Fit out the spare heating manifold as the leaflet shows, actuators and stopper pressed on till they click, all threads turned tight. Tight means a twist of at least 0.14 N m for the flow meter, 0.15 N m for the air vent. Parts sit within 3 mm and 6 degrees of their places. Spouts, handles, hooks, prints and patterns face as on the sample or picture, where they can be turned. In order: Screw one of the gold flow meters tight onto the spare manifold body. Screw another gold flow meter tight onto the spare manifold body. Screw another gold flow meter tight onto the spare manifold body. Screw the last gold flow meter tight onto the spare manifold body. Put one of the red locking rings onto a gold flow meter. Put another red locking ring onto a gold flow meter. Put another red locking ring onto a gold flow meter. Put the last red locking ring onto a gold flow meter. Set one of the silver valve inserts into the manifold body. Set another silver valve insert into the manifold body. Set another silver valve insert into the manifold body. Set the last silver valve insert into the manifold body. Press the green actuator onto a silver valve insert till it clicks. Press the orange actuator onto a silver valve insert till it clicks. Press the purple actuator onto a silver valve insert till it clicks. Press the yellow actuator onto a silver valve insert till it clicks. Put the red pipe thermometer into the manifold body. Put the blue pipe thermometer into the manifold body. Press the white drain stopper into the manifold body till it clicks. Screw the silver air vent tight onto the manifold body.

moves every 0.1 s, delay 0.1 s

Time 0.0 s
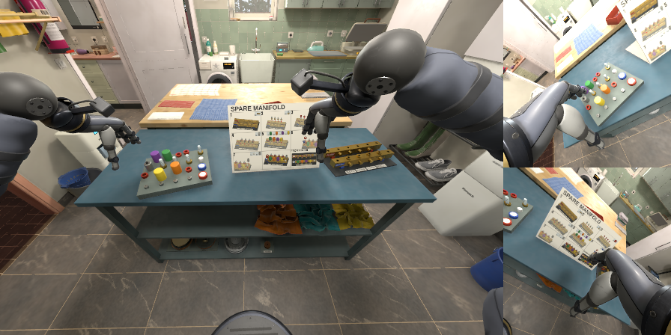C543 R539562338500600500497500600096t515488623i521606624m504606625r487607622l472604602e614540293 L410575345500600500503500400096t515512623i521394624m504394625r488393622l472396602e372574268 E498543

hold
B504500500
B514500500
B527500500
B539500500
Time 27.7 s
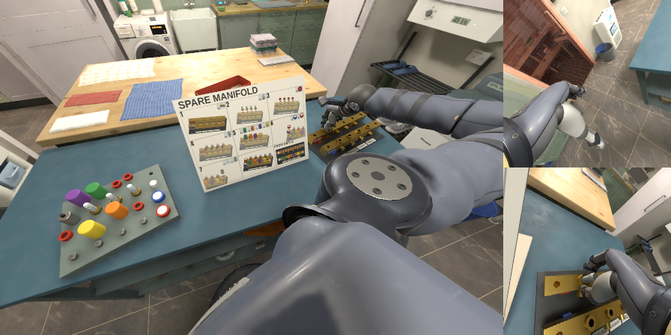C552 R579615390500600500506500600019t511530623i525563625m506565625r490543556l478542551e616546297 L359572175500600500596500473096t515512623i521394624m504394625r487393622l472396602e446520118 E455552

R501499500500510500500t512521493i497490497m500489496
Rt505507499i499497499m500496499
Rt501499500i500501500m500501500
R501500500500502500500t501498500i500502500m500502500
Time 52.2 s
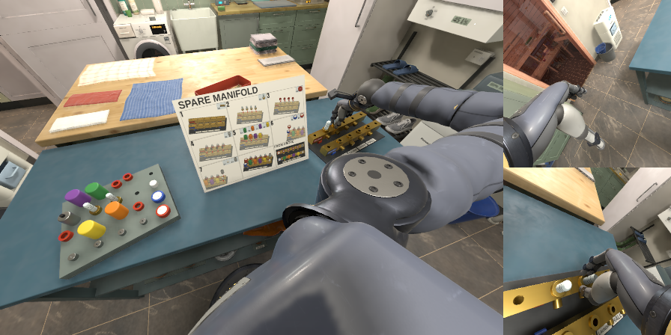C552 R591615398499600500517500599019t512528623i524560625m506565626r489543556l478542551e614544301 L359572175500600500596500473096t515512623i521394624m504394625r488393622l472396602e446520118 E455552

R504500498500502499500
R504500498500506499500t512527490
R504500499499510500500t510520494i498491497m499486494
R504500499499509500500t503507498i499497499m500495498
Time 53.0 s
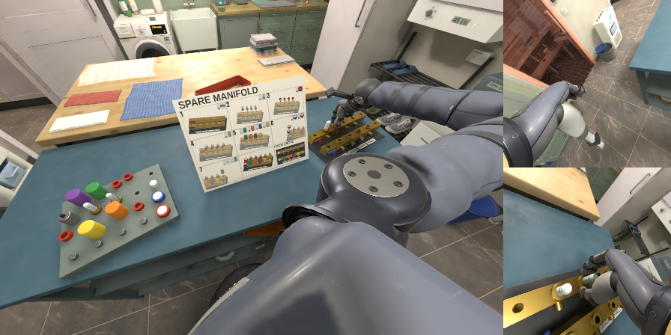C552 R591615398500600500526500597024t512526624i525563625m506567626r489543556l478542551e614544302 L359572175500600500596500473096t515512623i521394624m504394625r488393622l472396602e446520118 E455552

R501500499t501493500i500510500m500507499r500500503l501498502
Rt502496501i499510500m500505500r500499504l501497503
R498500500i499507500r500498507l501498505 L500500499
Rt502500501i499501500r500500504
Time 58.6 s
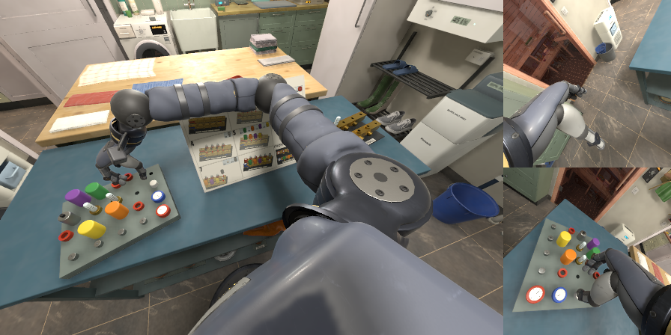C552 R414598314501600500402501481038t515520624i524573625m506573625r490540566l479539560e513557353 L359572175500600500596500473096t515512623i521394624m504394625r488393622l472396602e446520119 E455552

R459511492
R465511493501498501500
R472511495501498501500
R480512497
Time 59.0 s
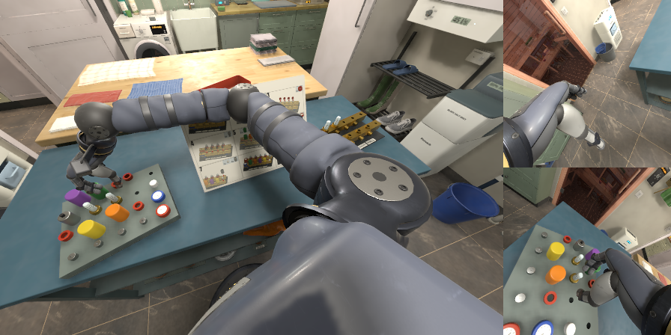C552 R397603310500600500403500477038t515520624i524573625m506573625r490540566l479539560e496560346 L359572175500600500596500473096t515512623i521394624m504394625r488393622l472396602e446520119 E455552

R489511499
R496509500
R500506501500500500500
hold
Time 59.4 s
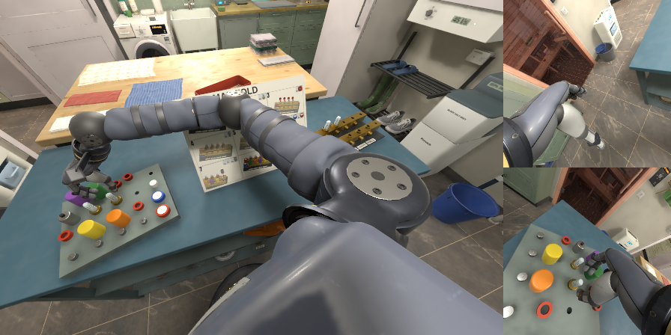C552 R392608310500600500403500477038t515520624i524573625m506573625r490540566l479539560e491563342 L359572175500600500596500473096t515512623i521394624m504394625r488393622l472396602e446520118 E455552

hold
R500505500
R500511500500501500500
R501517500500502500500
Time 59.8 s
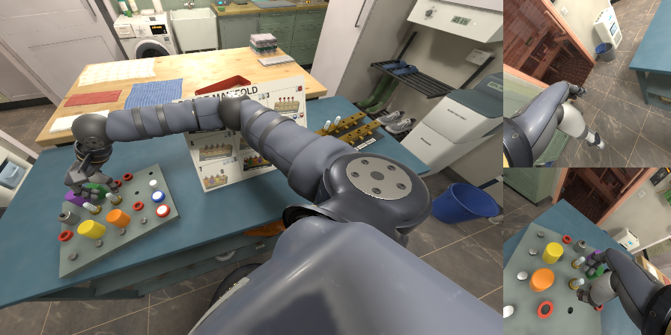C552 R392609310500600500403500477038t515520624i524573625m506573625r490540566l479539560e491563342 L359572175500600500596500473096t515512623i521394624m504394625r488393622l472396602e446520119 E455552

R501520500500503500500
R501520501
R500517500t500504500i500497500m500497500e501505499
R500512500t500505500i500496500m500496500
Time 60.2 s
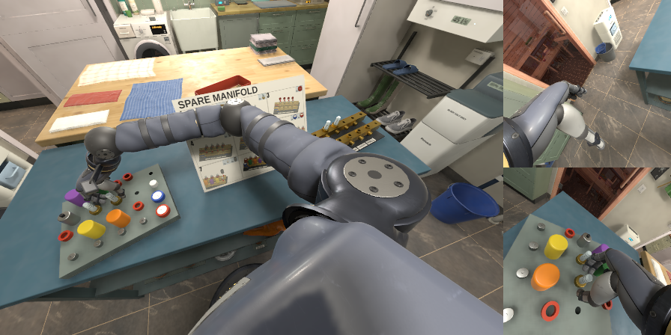C552 R393618310500600500402500480038t515520624i524573625m506573625r490540566l479539560e491568342 L359572175500600500596500473096t515512623i521394624m504394625r488393622l472396602e446520118 E455552

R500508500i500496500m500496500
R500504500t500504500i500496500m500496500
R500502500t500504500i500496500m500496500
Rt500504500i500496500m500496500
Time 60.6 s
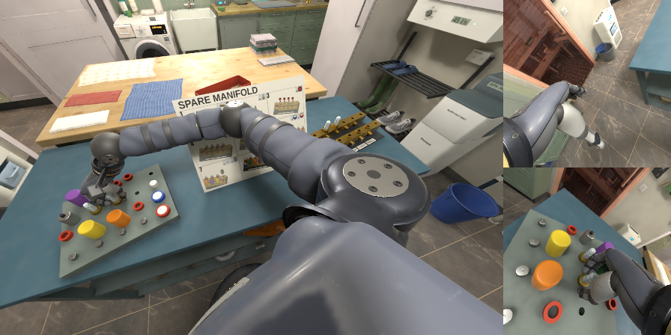C552 R392621310500600500402500480027t515526624i524568625m506568625r490540566l479539560e491569341 L359572175500600500596500473096t515512623i521394624m504394625r488393622l472396602e446520118 E455552

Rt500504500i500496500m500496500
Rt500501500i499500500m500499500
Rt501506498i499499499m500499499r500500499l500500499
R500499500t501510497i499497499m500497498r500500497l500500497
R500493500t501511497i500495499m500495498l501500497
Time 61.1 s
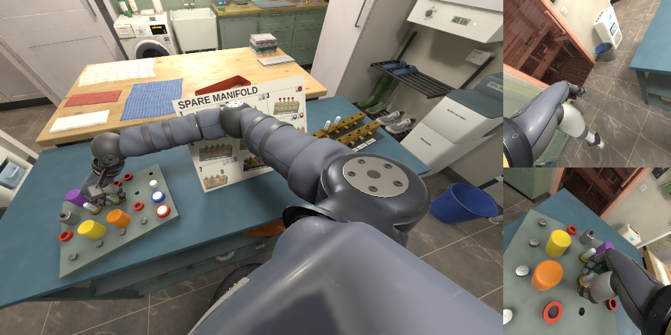C552 R392621310500600500402500480024t515527625i524566625m506566625r490540566l479539560e491569341 L359572175500600500596500473096t515512623i521394624m504394625r488393622l472396602e446520119 E455552

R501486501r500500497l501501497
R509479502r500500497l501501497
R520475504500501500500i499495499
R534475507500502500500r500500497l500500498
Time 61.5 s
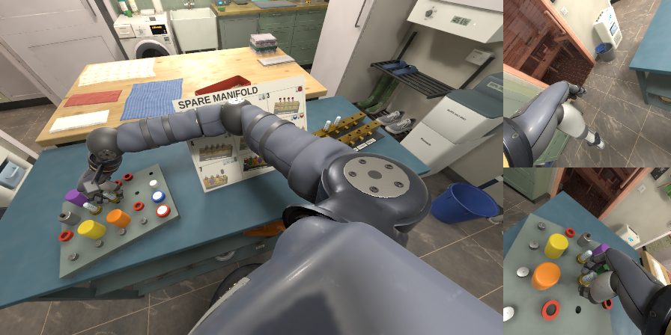C552 R393617310500600500402500480022t515529624i524566625m506566625r490540562l479539556e493567343 L359572175500600500596500473096t515512623i521394624m504394625r487393622l472396602e446520118 E455552

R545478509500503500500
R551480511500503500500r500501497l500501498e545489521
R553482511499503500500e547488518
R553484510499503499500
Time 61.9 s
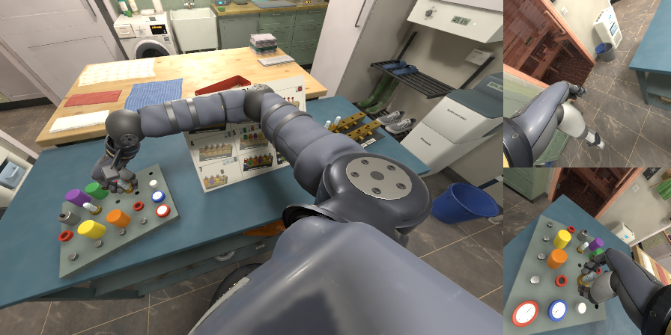C552 R411606314499600501401500484022t515529624i524566625m506566625r490541559l479540553e508562351 L359572175500600500596500473096t515512623i521394624m504394625r488393622l472396602e446520118 E455552

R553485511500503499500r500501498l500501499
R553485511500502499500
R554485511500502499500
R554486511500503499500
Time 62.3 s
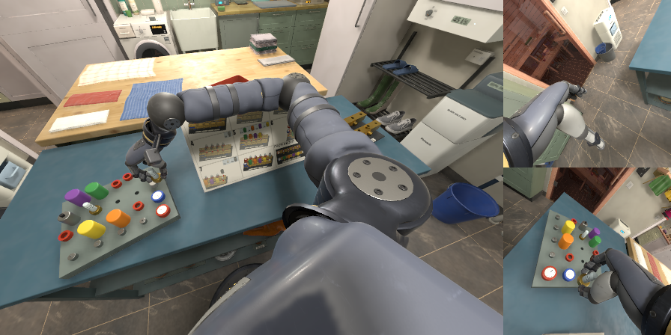C552 R434599319500600500401500488022t515529624i524566625m506566625r490542556l478541552e531558356 L359572175500600500596500473096t515512623i521394624m504394625r487393622l472396602e446520118 E455552

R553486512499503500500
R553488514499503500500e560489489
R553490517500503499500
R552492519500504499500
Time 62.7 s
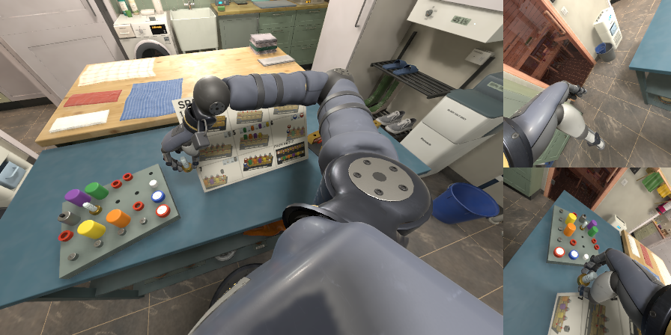C552 R457594324499600500400499492022t515529624i524566625m506566625r490542556l478541551e556555354 L359572175500600500596500473096t515512623i521394624m504394625r488393622l472396602e446520118 E455552

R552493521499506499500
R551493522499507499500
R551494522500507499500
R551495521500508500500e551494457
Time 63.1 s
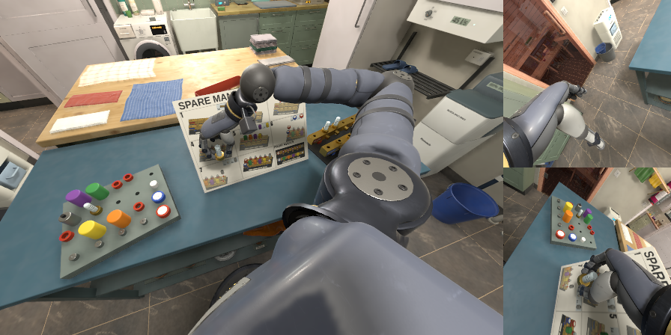C552 R477591332500600500400500499022t515529624i524566625m506566625r490542556l478541551e583552342 L359573175500600500596500473096t515512623i521394624m504394625r487393622l472396602e446520118 E455552

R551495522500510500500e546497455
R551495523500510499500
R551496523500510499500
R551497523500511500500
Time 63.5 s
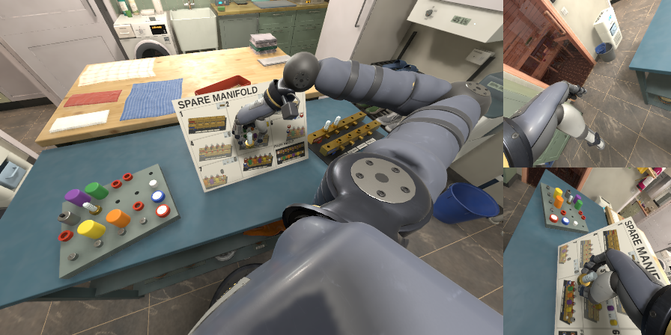C552 R499588341500600500401500513022t515529624i524566625m506566625r490542556l478541551e603549323 L359572175500600500596500473096t515512623i521394624m504394625r487393622l472396602e446520118 E455552

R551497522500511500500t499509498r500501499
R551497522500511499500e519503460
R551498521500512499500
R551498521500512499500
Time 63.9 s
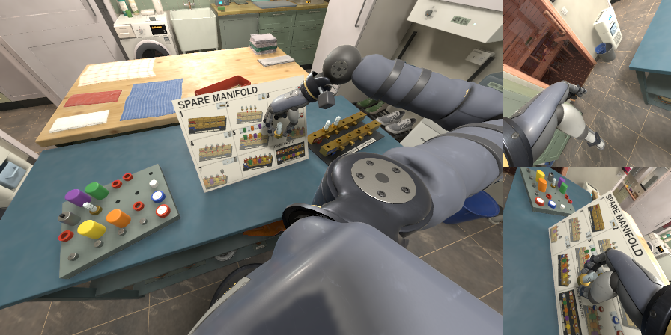C552 R524587352500600500405500530022t514528624i524565625m506566625r490543556l478541551e614549304 L359572175500600500596500473096t515512623i521394624m504394625r487393622l472396602e446520119 E455552

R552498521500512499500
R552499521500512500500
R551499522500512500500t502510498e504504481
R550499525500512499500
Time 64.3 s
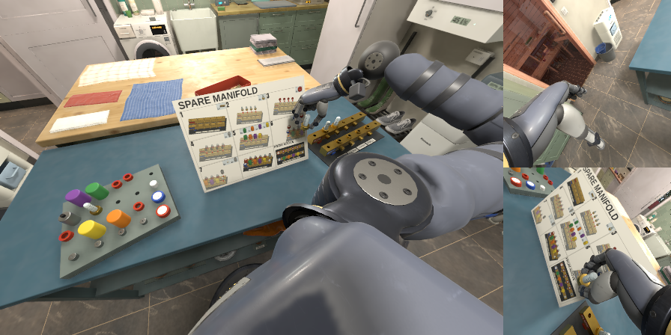C552 R547586361499600500412500547022t514528624i524565625m506566625r490543556l478541551e617549290 L359572175500600500596500473096t515512623i521394624m504394625r488393622l472396602e446520118 E455552

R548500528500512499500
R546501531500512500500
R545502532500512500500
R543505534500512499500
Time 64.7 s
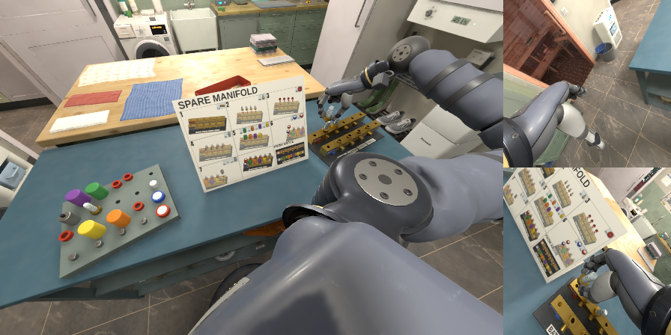C552 R568586373499600500422500562022t515529624i524565625m506566625r490543556l478541551e618550288 L359572175500600500596500473096t515512623i521394624m504394625r487393622l472396602e446520118 E455552

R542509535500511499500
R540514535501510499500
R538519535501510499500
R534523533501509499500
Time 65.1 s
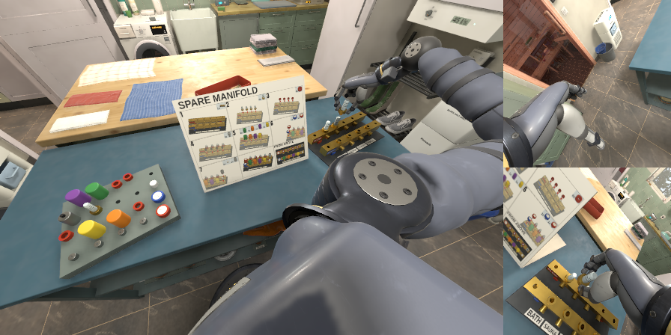C552 R587590388500600499433500574022t515529624i524565625m506566625r490543556l478541551e616550294 L359572175500600500596500473096t515512623i521394624m504394625r488393622l472396602e446520118 E455552

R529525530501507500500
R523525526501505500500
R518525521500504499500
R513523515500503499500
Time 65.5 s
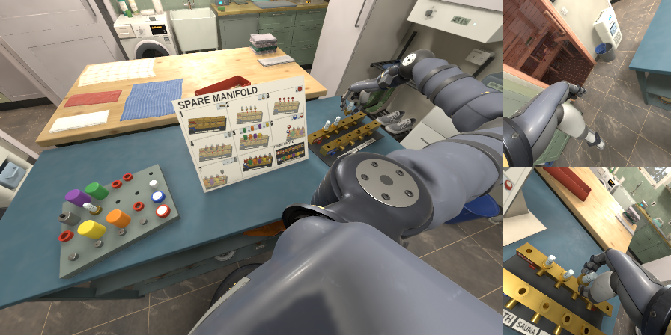C552 R599599399499600500441500581022t515529624i524565625m506566625r490543556l478541551e613552304 L359572175500600500596500473096t515512623i521394624m504394625r488393622l472396602e446520118 E455552

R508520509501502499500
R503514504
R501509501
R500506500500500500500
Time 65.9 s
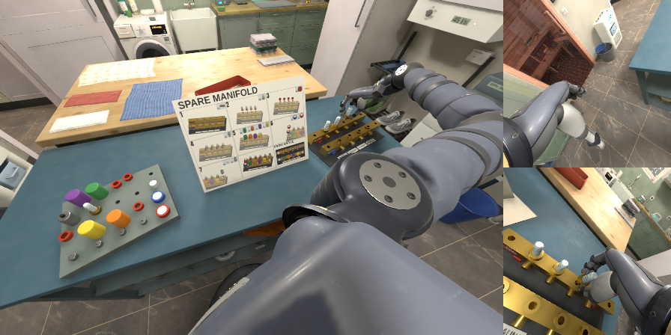C552 R604609405500600500444500583022t515529624i524565625m506566625r490543556l478541551e611554309 L359572175500600500596500473096t515512623i521394624m504394625r487393622l472396602e446520118 E455552

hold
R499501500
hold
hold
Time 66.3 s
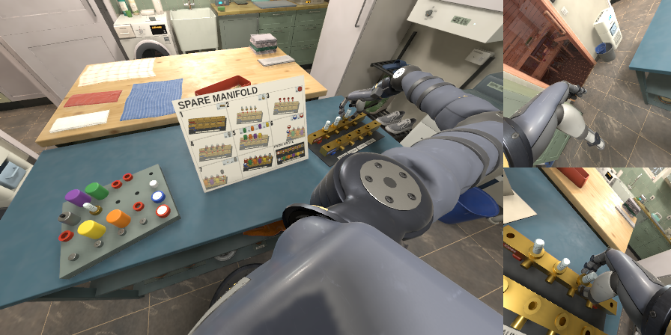C552 R604611405500600500444500583022t515529624i524565625m506566625r490543556l478541551e611555309 L359572175500600500596500473096t515512623i521394624m504394625r487393622l472396602e446520118 E455552

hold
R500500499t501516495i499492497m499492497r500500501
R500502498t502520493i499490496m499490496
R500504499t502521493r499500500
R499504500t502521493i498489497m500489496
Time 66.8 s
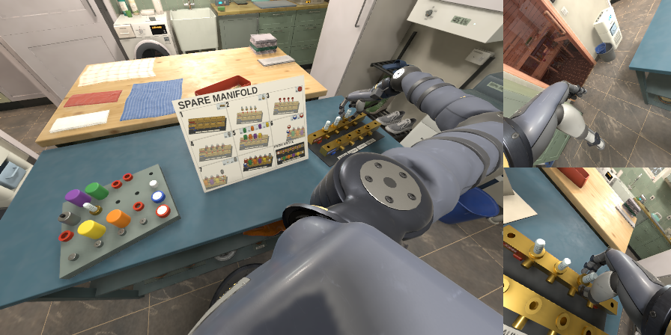C552 R604612405500600500445500583021t515529624i524565625m506565625r490543556l478542551e611555309 L359572175500600500596500473096t515512623i521394624m504394625r488393622l472396602e446520118 E455552

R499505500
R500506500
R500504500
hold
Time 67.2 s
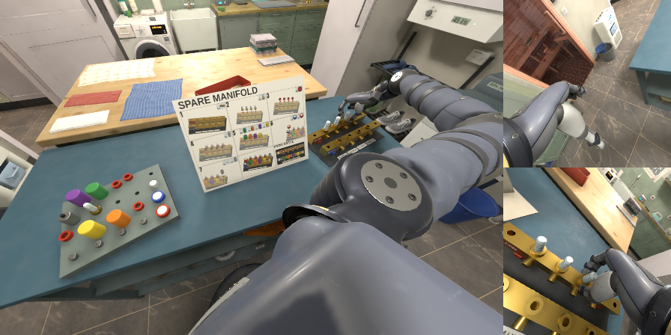C552 R604614405500600500445500583021t515529624i524565625m506565625r489543556l478541551e611555309 L359572175500600500596500473096t515512623i521394624m504394625r488393622l472396602e446520118 E455552

hold
R501500502t501511497i499495498m500495498
R503499505t500499500i500499500m500499500
R503499511i500501500m500501500
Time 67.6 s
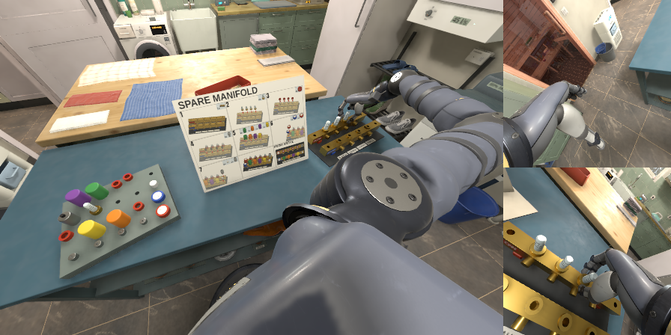C552 R604614405500600500444500583021t515529624i524565625m506565625r489543556l478541551e611555309 L359572175500600500596500473096t515512623i521394624m504394625r487393622l472396602e446520118 E455552

R503499515
R498500506m500501500
R492500494
R486500492t499507499
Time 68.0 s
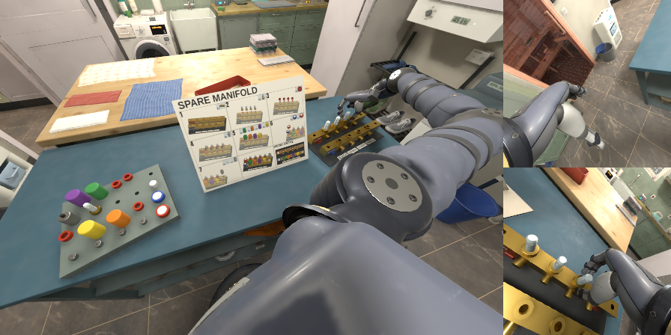C552 R604614408500600500445500583029t515522625i524565625m506566625r489543556l478541551e609555313 L359572175500600500596500473096t515512623i521394624m504394625r488393622l472396602e445520118 E455552

R483500494t502507499i500499500
R490500490t503509499e505503488
R502500485t503510498 Le500502500
R512501493e503504493
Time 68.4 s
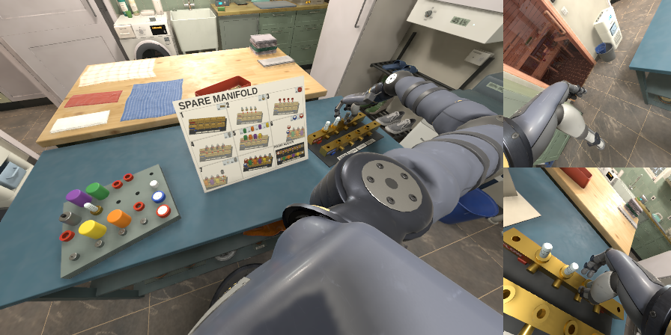C552 R600615403500600500444500583022t514529624i524565625m506566625r489543556l478541551e612556308 L359573175500600500596500473096t515512623i521394624m504394625r487393622l472396602e446520118 E455552

R516500505t501498500i500501500r500499502l500499501e497499508
R520501510t500496501
R519502510m500494499l500500502
R508501513t499498501m500495499r500500501l501500501 L501499501
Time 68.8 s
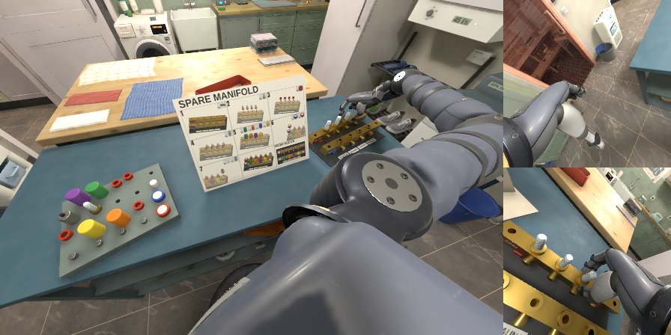C552 R606613405500600500444500583025t515529624i525570626m506567625r490542558l478541552e612556309 L359571175500600500596500473096t515512623i521394624m504394625r488393622l472396602e446520118 E455552

R495501514i499494499m500499500l501500501
R487500504m500501500 L500500499
R486500492i500500501m500502500r500500502l500500502
R485500490t503502499i500501500
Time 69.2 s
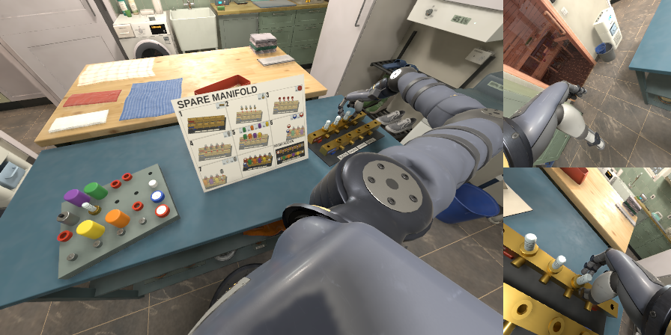C552 R605614408500600500445500583025t512525625i524565625m506565625r490542559l478541553e609556313 L358571175500600500596500473096t515512623i521394624m504394625r487393622l472396602e445520118 E455552

R482499494t505504499i500501500r500500502
R490500490t506505499r500499501l501499501 L500500500
R503500485t504507499r500499501
R513500493r500499501
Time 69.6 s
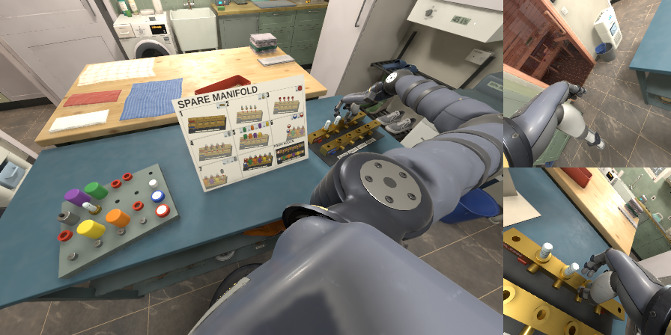C552 R600614403500600500444500583025t516527624i524566625m506567625r490541561l478540556e612555308 L359571174500600500596500473096t515512623i521394624m504394625r488393622l472396602e446520118 E455552

R516500504t499500500r500500502l500500501 L501500500
R519501510 L500500501
R519501510m499494499r500500501
R507501513m500495499
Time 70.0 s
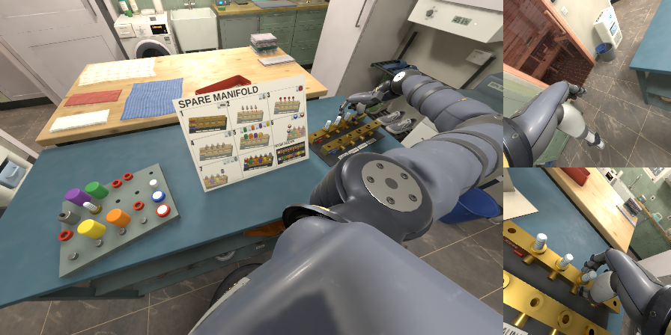C552 R606613405500600500444500583026t516528624i524570626m506568625r490541563l478540557e612556308 L359571175500600500596500473096t515512623i521394624m504394625r488393622l472396602e446520118 E455552

R494502514m500499500
R488501504m500501500
R488499493r500500501l501500501
R485499491
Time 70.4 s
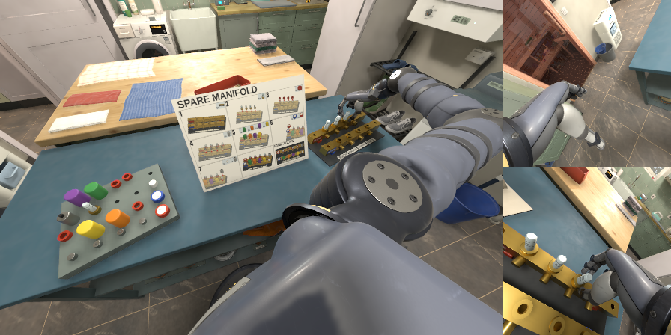C552 R605614408500600500445500583026t513525624i524566625m506566625r490541563l478540557e609556313 L358571175500600500596500473096t515512623i521394624m504394625r487393622l472396602e445520118 E455552

R481500494 L500500499
R489500490t504505500 L500500499
R502500485t503507500
R513500493t501503500 L500500500
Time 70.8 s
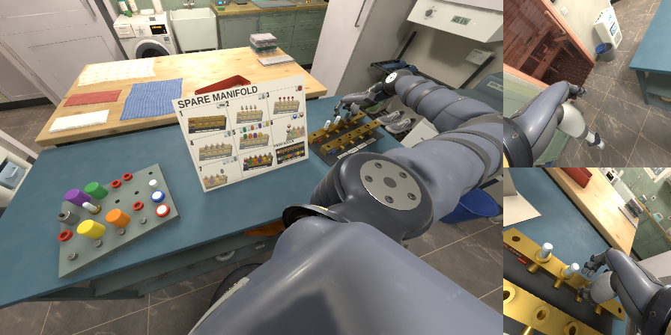C552 R600614403500600500445500583025t515526624i524566625m506566625r490541564l479540558e612555308 L359571174500600500596500473096t515512623i521394624m504394625r487393622l472396602e446520118 E455552

R517501504t499500500 L500500500
R520502509 L500500501
R519502509t499499500m500495499
R511502507m500496499
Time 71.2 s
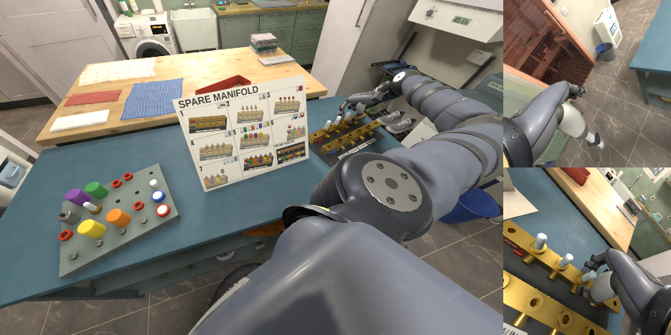C552 R605614405500600500444500583026t515528624i524569626m506569626r490541564l479540558e612556309 L359572175500600500596500473096t515512623i521394624m504394625r488393622l472396602e446520119 E455552

R501502504m500499500
R498501502i499495499
R499500501m500501500
Ri499496500
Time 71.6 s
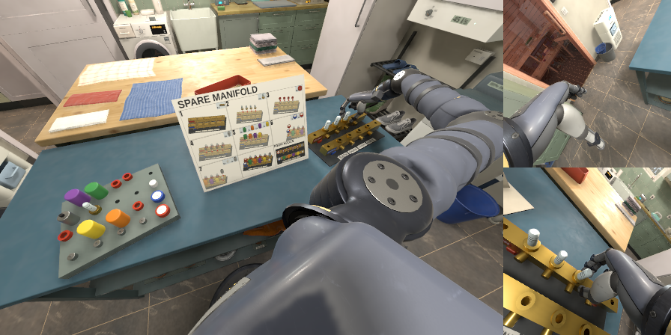C552 R607614407500600500444500583025t515527624i524568625m506566625r490541564l479540558e610556311 L359571175500600500596500473096t515512623i521394624m504394625r487393622l472396602e446520118 E455552

R500500500
hold
Ri500497499
R500500501
R497501506
R493501509i500497499
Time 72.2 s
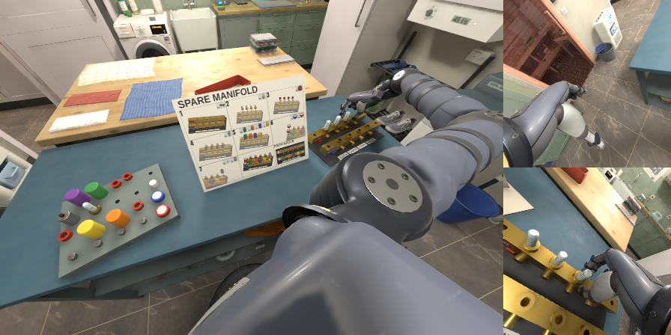C552 R607614407500600500445500583024t515527624i523566625m506567625r490541564l479540558e610556312 L359571175500600500596500473096t515512623i521394624m504394625r487393622l472396602e446520118 E455552

R491500501i501500500
R490499491i500502500
R485500490t503503500
R481500494t505504499
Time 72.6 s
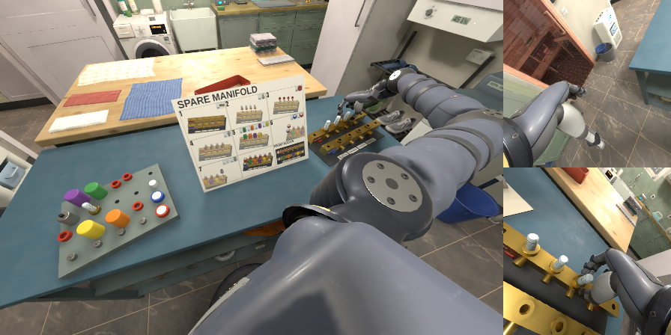C552 R604614408500600500445500583026t511524625i524564625m506567625r490541564l479540558e610556311 L359571175500600500596500473096t515512623i521394624m504394625r488393622l472396602e446520118 E455552

R490500490t505506499
R502500485t504508499i500501501
R512500493t501503500
R516501504t499500500r500499501
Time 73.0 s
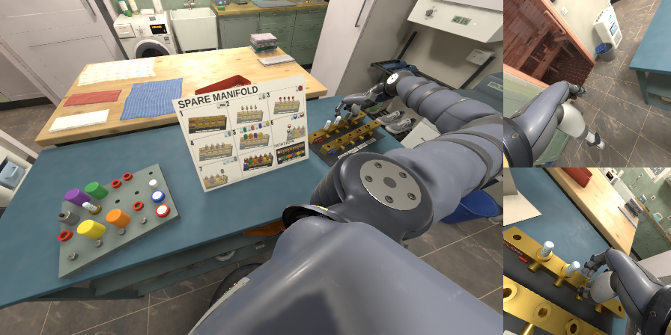C552 R601614403500600500445500583024t516528624i523566625m506567625r490541564l479540558e613555306 L359571175500600500596500473096t515512623i521394624m504394625r488393622l472396602e446520118 E455552

R520501509t499498500
R519502510t499498500m500495499
R507502513i500497499
R493501514i499495499m500499500
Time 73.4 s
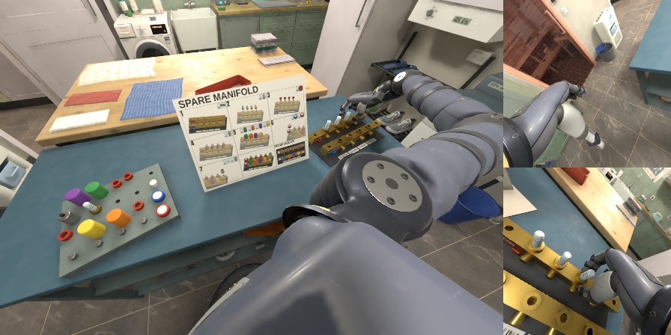C552 R606614405500600500444500583027t516527624i524571626m506568625r490540565l479540558e611556310 L359572175500600500596500473096t515512623i521394624m504394625r487393622l472396602e446520118 E455552

R487500504i500497499l500499501
R488500492i500499500m500501500
R485499490t503503500
R482499494t504504500i500501500 L500500499
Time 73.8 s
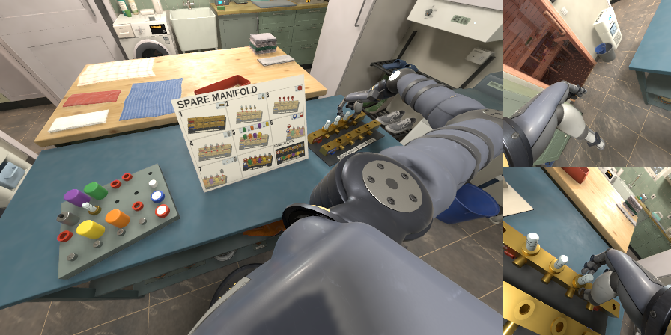C552 R604615408500600500445500583027t512524624i524566625m506566625r490540565l479539558e610556311 L359571175500600500596500473096t515512623i521394624m504394625r488393622l472396602e445520118 E455552

R490500490t504506500
R502501485t503508499
R512501493t501504499
R517501503t499500500r500500501
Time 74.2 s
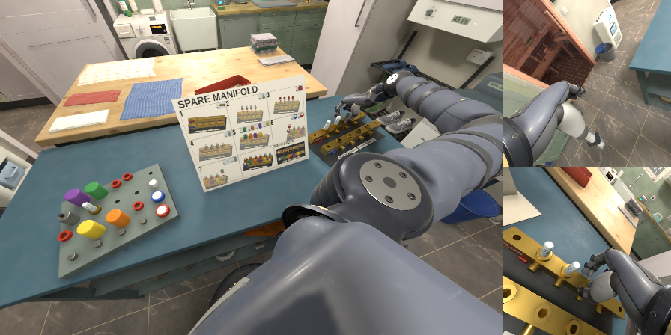C552 R601614403500600500445500583024t516528624i524567625m507567625r490541564l478539559e613555306 L359571175500600500596500473096t515512623i521394624m504394625r488393622l472396602e446520118 E455552

R520501509t499498500
R519502510m499495499
R507502513
R493501514i499495499m500499500 L500500500
